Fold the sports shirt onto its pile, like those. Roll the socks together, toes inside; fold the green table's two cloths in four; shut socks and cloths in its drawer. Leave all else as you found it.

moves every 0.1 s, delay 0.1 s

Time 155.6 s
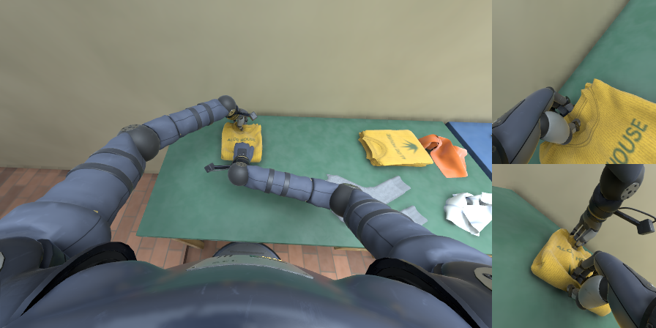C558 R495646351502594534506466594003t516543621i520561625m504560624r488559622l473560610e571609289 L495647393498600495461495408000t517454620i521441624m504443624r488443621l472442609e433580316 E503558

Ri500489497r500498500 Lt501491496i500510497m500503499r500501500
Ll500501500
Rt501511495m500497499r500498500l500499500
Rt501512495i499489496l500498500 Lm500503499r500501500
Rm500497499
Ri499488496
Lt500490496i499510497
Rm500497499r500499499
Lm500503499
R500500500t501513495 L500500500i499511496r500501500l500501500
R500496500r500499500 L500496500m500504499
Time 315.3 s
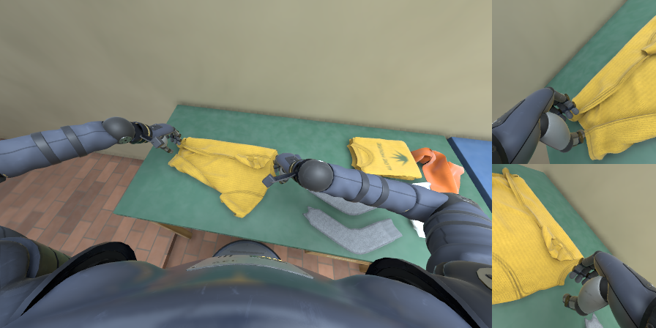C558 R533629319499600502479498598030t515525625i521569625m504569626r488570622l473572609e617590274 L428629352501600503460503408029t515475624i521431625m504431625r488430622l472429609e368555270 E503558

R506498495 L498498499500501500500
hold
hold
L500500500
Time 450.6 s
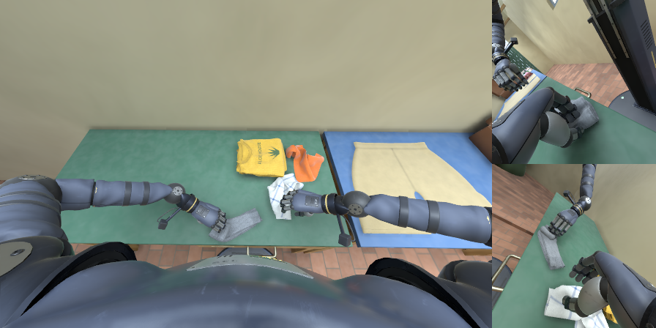C558 R543653293480598506406479527035t515522625i521571625m504571625r487573622l472574609e635568256 L470675284523597489414526544013t516467624i521438625m504440625r487440622l473438609e383584282 E503558

L501500499500500501500t499495500i500504500m500505500r500505500l500504500
Lt500495500i500505500m500506500r500506500l500505500
L501500500501500501500t500495500i500505500
Lt500494500i500505500m500506499r500506500l500505500
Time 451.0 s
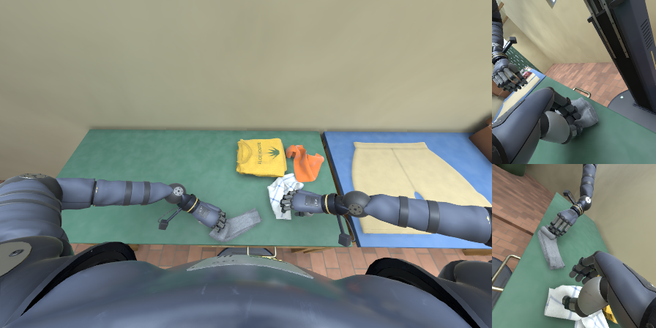C558 R543653293480598506406479527035t515522625i521571625m504571625r487573622l472574609e635568256 L471675283522597489414525544004t515463625i521443626m504445626r487446622l472443609e384584283 E503558

Lt500493500i500506500m500507499r500506500l500505500
L500500500t500491499i500507499m500507499l500505500
Lt500496498i500508498l500504500
Lt500490497i499506498m500505497
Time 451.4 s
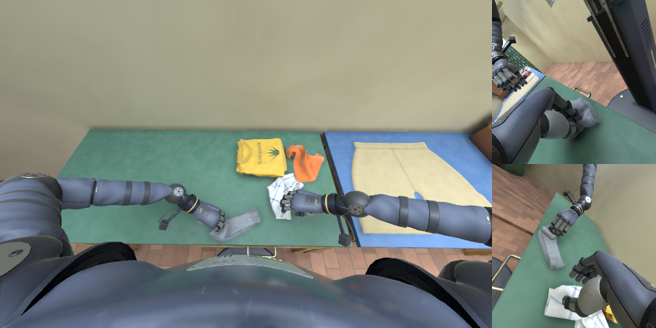C558 R543653294480598506406479527035t515522625i521571625m504571625r487573622l472574609e635568256 L471675283522597489414524544000t515462626i522446627m504448628r487452622l472449609e384583283 E503558

L500500500500500501500t501483494i499509497m501506496
L503495499502498506500t502475492i498511496m501507496
L506489499504496510500t502475491i498512495m501508496
L507486499506496512500
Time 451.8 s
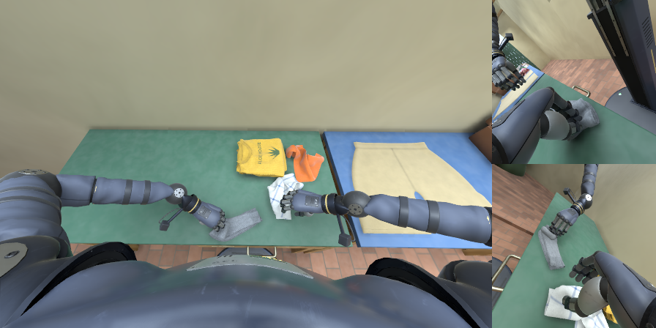C558 R543653294480598506406479527035t515522625i521571625m504571625r487573622l472574609e635568256 L471673283516598492412518543000t515461626i521447626m504448627r487453622l472451609e384582284 E503558

L508486498506496513500i499513495
L509488498504494512500e509491515
L510490499503491512500e505504504
L509491499504490512500
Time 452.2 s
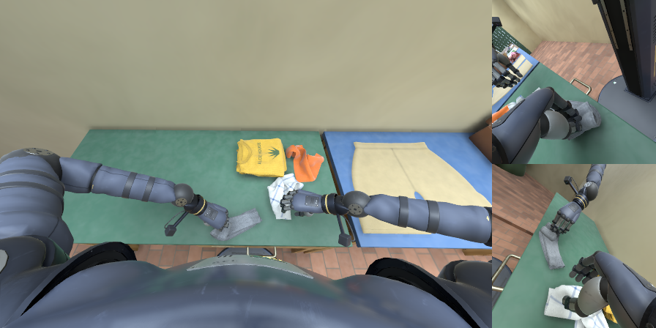C558 R543653293480598506406479527035t515522625i521571625m504571625r487573622l472574609e635568256 L474668283498600499407499537000t514461626i521447626m504448627r487453622l472451609e387575293 E503558

L509492500504490512500
L510492501504490512500
L510492501504491511500
L506495501503494507500
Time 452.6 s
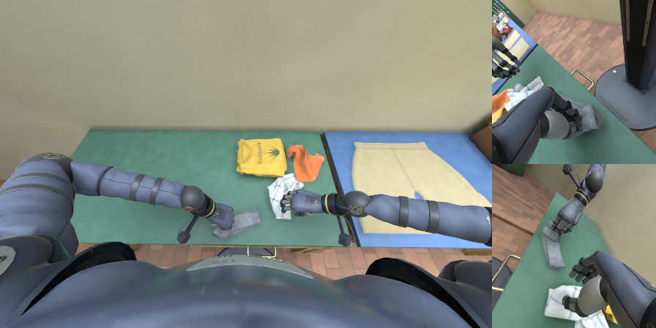C558 R543653294480598506406479527035t515522625i521571625m504571625r487573622l472574609e635568256 L478664283481598504405480522000t514461626i521447626m504448627r487453622l472451609e391580294 E503558

L502498501501498503500
hold
hold
hold
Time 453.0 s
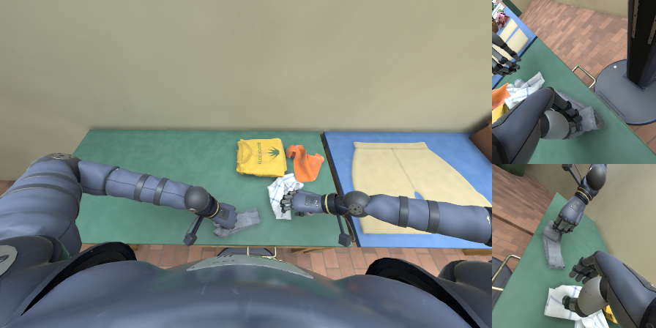C558 R543653294480598506406479527035t515522625i521571625m504571625r487573622l472574609e635568256 L478663284476597505405476519000t514461626i521447626m504448627r487453622l472451609e393582295 E503558

hold
hold
hold
L504497500501497504500
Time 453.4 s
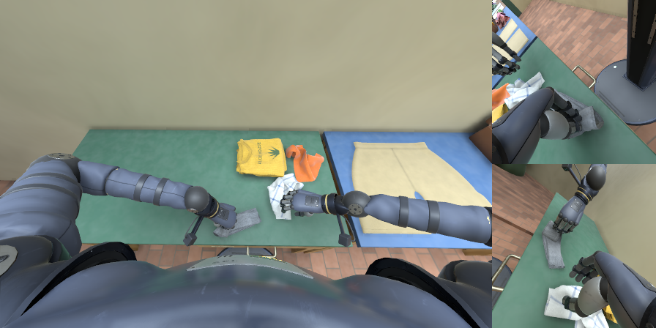C558 R543653293480598506406479527035t515522625i521571625m504571625r487573622l472574609e635568256 L478663284476597505405476519000t514461626i521447626m504448627r487453622l472451609e393582295 E503558

L508495500501493508500
L511494500501492510500
L511494501501492510500
L511494501501492511500
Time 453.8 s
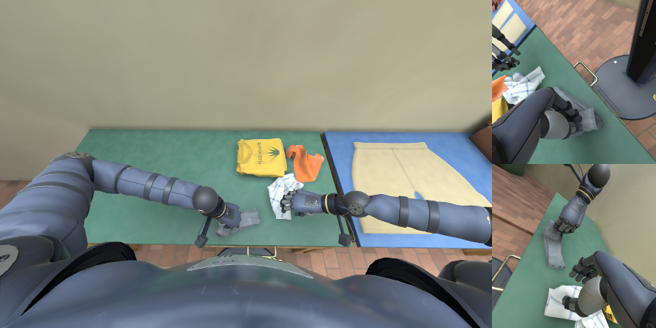C558 R543653293480598506406479527035t515522625i521571625m504571625r487573622l472574609e635568256 L481661284465594503407465510000t514461626i521447626m504448627r487453622l472451609e399585298 E503558

L510495501501492511500
L511498502501492510500
L512502503500492509500
L513503503499492509500
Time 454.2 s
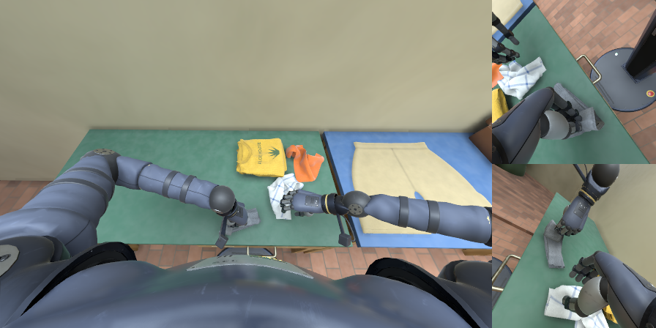C558 R543653294480598506406479527035t515522625i521571625m504571625r487573622l472574609e635568256 L485660284451587499413451498000t514461626i521447626m504448627r487453622l472451609e410589303 E503558

L512504503499492509500
L512504504500492510500
L512504504500492509500
L512506504499492508500
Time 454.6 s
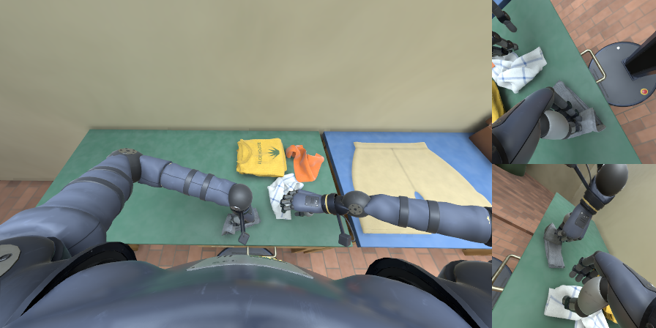C558 R543653293480598506406479527035t515522625i521571625m504571625r487573622l472574609e635568256 L490661286440580492421439489000t514461626i521447626m504448627r487453622l472451609e422592306 E503558

L511509504498492507500
L510511505498492507500
L510511505499492507500
L510510505499492507500
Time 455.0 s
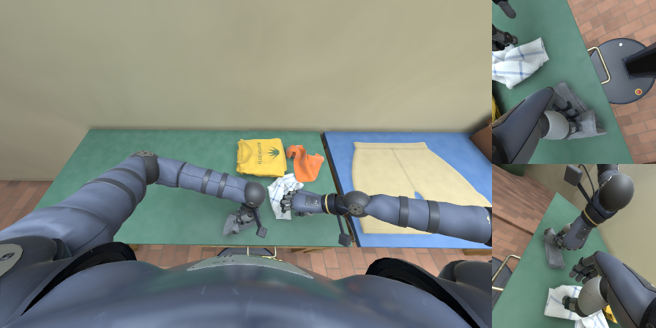C558 R543653293480598506406479527035t515522625i521571625m504571625r487573622l472574609e635568256 L494665287433572482430431482000t513461626i521448626m504448627r487453622l472451609e431595307 E503558

L510509505498493506500e519503500
L506506503499496503500
hold
hold
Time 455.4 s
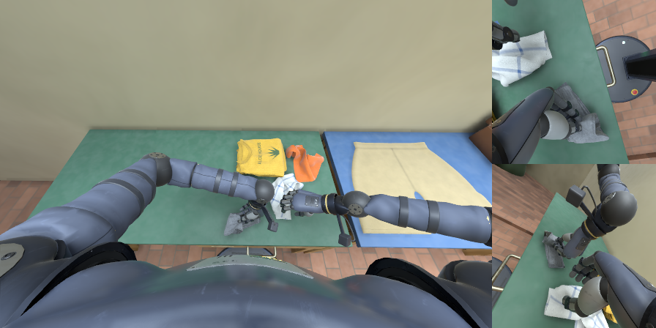C558 R543653293480598506406479527035t515522625i521571625m504571625r487573622l472574609e635568256 L497668289430567475437426477000t513461626i521448626m504448627r487453622l472451609e438597307 E503558

hold
hold
L501499501501500497500
L503499502503499493500t503482494i499508497m500506497r500499500l500499500
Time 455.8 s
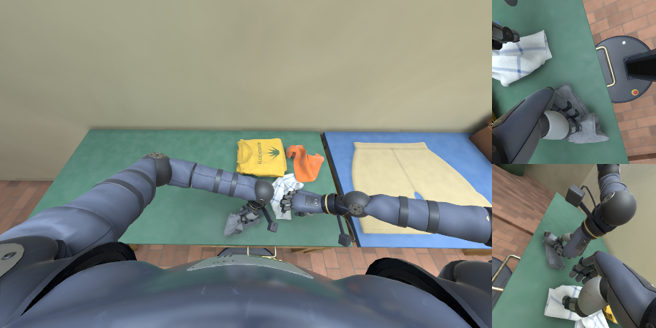C558 R543653293480598506406479527035t515522625i521571625m504571625r487573622l472574609e635568256 L497668289431568475436426477000t513461626i521448626m504448627r487453622l472451609e439597307 E503558

L503499502503499491500t502497497i500497499m500496498r500492500l499492500
L502499500503500490500t502499498i500499499m500499498r500493500l500494500
L502499500504500490500t502508498i500487500m501490498r500484501l500488500
L502499501504499491500t502504499i499496499m500497499r501496500l501496500
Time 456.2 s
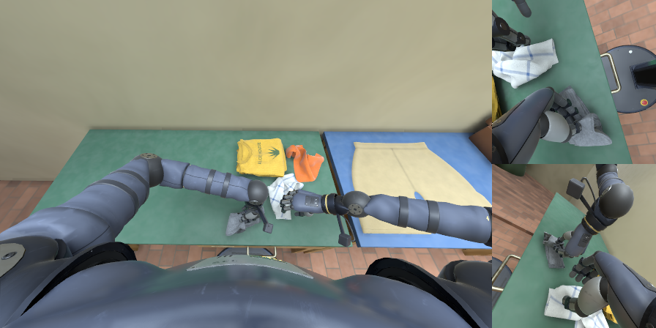C558 R543653293480598506406479527035t515522625i521571625m504571625r487573622l472574609e635568256 L499668289440577478427437473001t514461624i522445626m504445625r487446622l472445609e433597306 E503558

L503499501503499491500t501512500i499489499m500489500r501491499l500490500
L503499501503500491500t500505501i500497500m500496501r500497499l500494500
L502499501503500491500t500509500i500492500m500491500r500490500l500491500
L502499501504499490500t500504500i500497500m500496500r500494500
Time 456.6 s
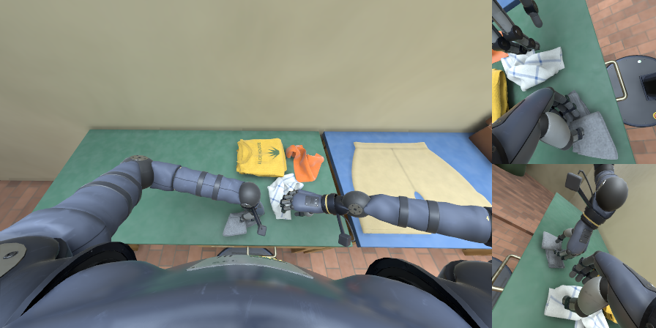C558 R543653293480598506406479527035t515522625i521571625m504571625r487573622l472574609e635568256 L501668290451586482420448470020t515471624i521435625m504436625r488437621l472435609e427597304 E503558

L502498501505499487500t500506500i500495500m500494500r500493500l500493500
L503497501506500485500t500503500m500497500r500497500
L503497501506500484500t500504500i500496500m500496500r500496500l500496500
L502495500506500484500m500498500r500498500
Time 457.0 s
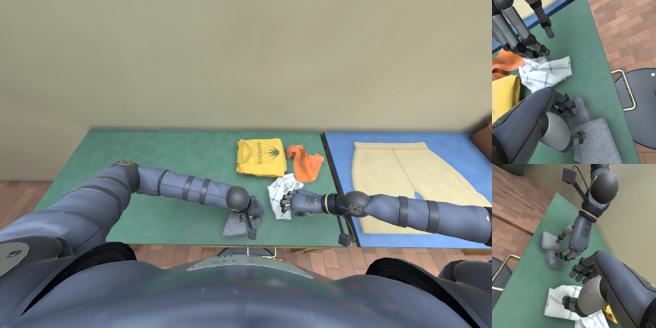C558 R543653293480598506406479527035t515522625i521571625m504571625r487573622l472574609e635568256 L503667291469594489412467466031t515476624i521430625m504430625r488429622l472427609e419598301 E503558

L498490499506500484500e471497486
L495484498506500484500
L493481497506500484500
L491482497505500485500t500502500i500498500m500498500r500498500l500497500
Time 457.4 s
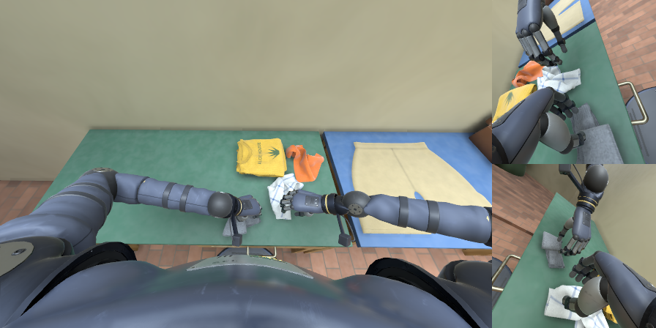C558 R543653293480598506406479527035t515522625i521571625m504571625r487573622l472574609e635568256 L503662291492600498407492464035t515478624i521428625m504428625r488428622l472426609e406597294 E503558

L484488494505500487500
L477494491504500489500t500504500i500497500m500496500r500496500l500496500
L473497489503500490500
L472498489504500490500t500504500i500497500m500496500r500496500l500497500
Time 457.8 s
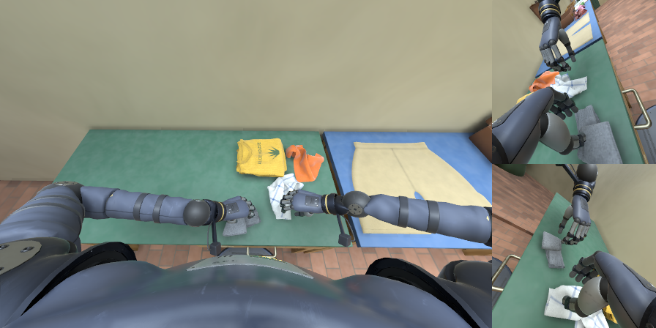C558 R543653293480598506406479527035t515522625i521571625m504571625r487573622l472574609e635568256 L496658288511599504407512464040t515481624i521426625m504425625r487425622l472423609e391594283 E503558

L472498490504500490500m500498500r500498500
L472498490504500490500t500504500i500496500m500497500r500497500l500496500
L473498490503500490500
L475499490503500491500
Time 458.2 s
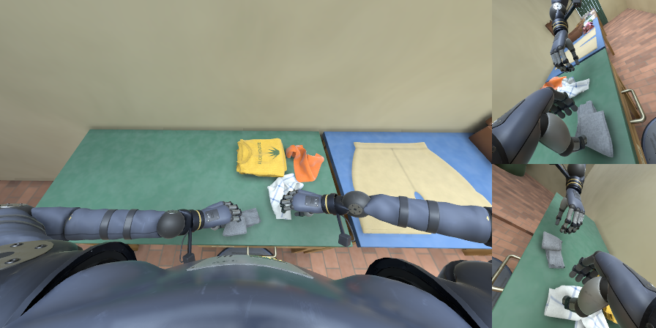C558 R543653293480598506406479527035t515522625i521571625m504571625r487573622l472574609e635568256 L485656284525596510410527466048t515485624i521422625m504422625r487421622l472419609e378587267 E503558

L484500493502500495500
L494500497
hold
hold
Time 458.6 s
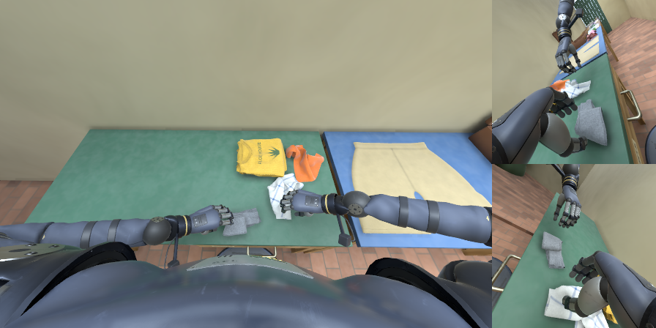C558 R543653294480598506406479527035t515522625i521571625m504571625r487573622l472574609e635568256 L479656282532594512412534467050t515486624i521421625m504421625r487421622l472418609e372583256 E503558

L500500500
hold
R505499499500501500500 L501503501500503500500
R514498498500504500500 L504508504500507500500
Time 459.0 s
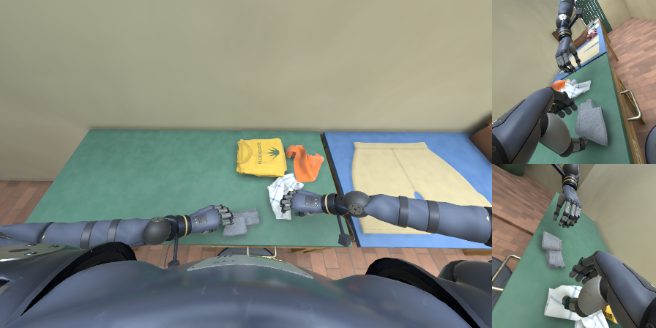C558 R543653294480598506406479527035t515522625i521571625m504571625r487573622l472574609e635568256 L479656282532594512412534467050t515486624i521421625m504421625r487421622l472418609e372583256 E503558

R521497497500506500500 L506512506500509501500t500499500l500501500
R524497496500506500500 L506513506500510501500
R524497496500505500500 L506513506499511501500
R523497496500505500500 L506513506499511501500
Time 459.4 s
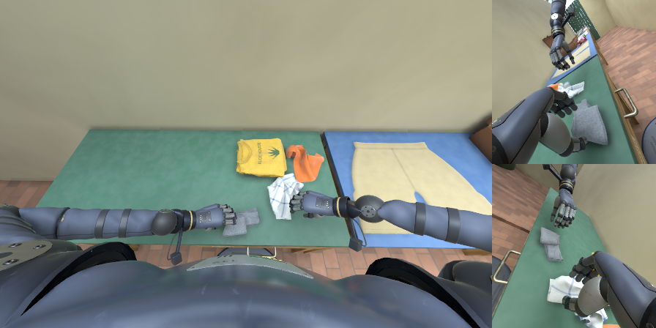C558 R552652292481598507409479535035t515522625i521571625m504571625r487573622l472574609e637563249 L481661284532594508408533479049t515485624i521421625m504421625r487421622l472419609e375584265 E503558

R523497496500506500500 L505513506500510501500i500501500m500501500r500501500
R523497497500506500500 L505513506500510502500
R519498497500505500500 L505511505500508502500
R514499498500504500500 L503510503500504501500
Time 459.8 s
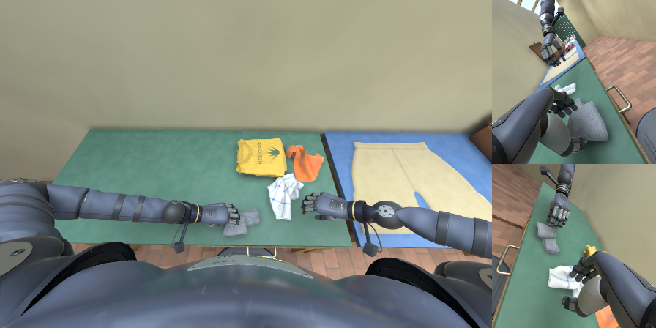C558 R562650291481598509412479542035t515522625i521571625m504571625r487573622l472574609e639558240 L484667286531595503405531493048t515485624i521421625m504422625r487421622l472419609e381582279 E503558

R509500499 L502510500499501500500
R507500500500502500500 L501509499
R507500500500502500500 L501508500
R508500500500503500500 L501509501
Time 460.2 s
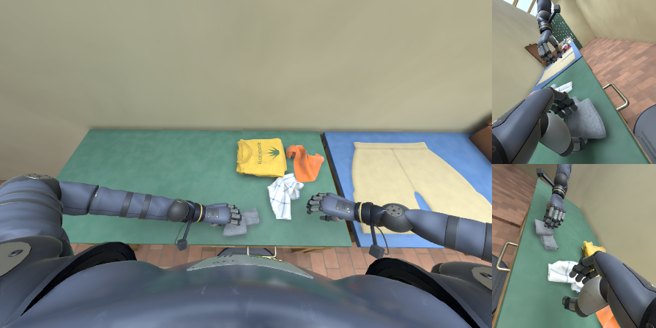C558 R566650291481598510414479546035t515522625i521571625m504571625r487573622l472574609e640556237 L485671287531595501405531495048t515485624i521422625m504422625r487421622l472419609e384584283 E503558

R507500500 L502509500
L501508500
L500506500t500498500i500501500m500501500r500506500l501506500
L500503500t500491500i500504500m500502500
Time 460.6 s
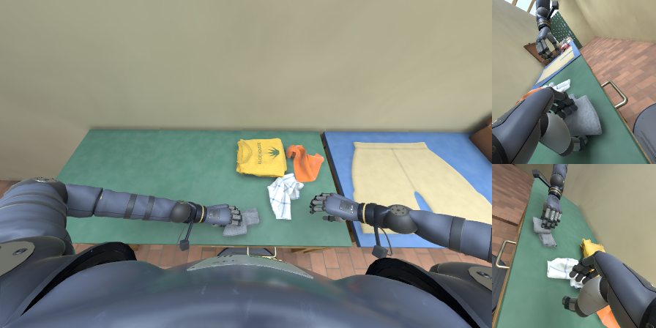C558 R568650291482598510415479548035t515522625i521571625m504571625r487573622l472574609e640554236 L485674287531595501405531495048t515485624i521422625m504422625r487421622l472419609e385587282 E503558

L501501500500500501500t500499500i500501500
Lt500495500i500503500m500502500r500503500l500503500
L502500501500500501500t501490498i500506499m500504499r500503500l500503500
Lt501483497i500510499m500506499
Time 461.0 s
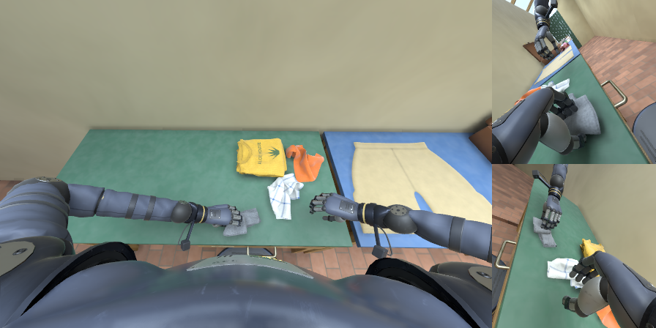C558 R568650291482598510415479548035t515522625i521571625m504571625r487573622l472574609e640554236 L486675287530595501405530495041t515480624i521424625m504424625r488428622l473425609e386587282 E503558

L501499500500500501500t501485497i500509499m500506499r500502500l500503500
L501500499t501490498i500507499m500505499r500503500l500504500
L501500499500500501500t500493498i500506499m500505499r500505500l500505500
L501500500t500494499i500505499m500505500r500505500l500505500
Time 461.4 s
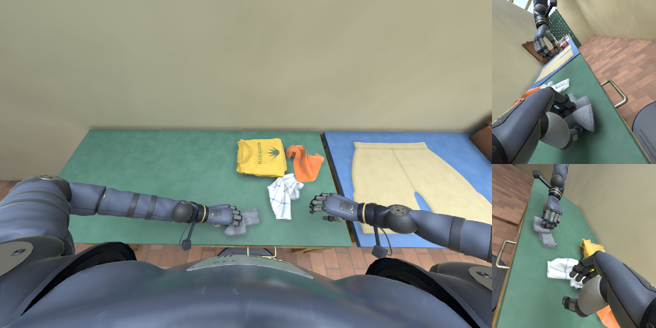C558 R568650291482598510415479548035t515522625i521571625m504571625r487573622l472574609e640554236 L486675287529596501404529495017t516464621i521434624m504430624r488431622l473430609e386587283 E503558

L502500500500500501500i500505499m500504500r500504500
Lt500496499m500504500r500503500l500503500
L501499500500500501500t500495499i500505499m500504499r500503500l500503500
L501499500r500503500l500503500
